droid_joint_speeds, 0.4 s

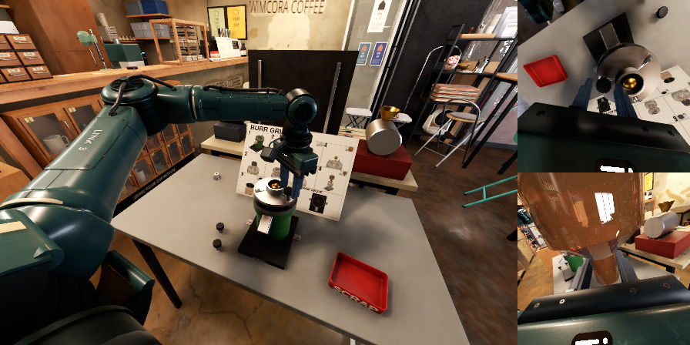R joints 89 69 -105 78 13 59 71, 553 -301 276, 41 91 1, 91 -41 0, 42. L joints 108 36 -102 96 104 -87 -154, 476 152 220, 0 0 -100, 54 84 0, 39. Torso joints 346. Base. Head 29 35. Camera 107 42 531, 72 39 -57, 48 -88 0

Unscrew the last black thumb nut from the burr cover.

[0.00, 0.00, 0.00, 0.00, 0.00, 0.00, 0.00, 0.71, 0.00, 0.00, 0.00, 0.00, 0.00, 0.00, 0.00, 0.85, 0.000, 0.000, 0.000, 0.000, 0.00, 0.00]
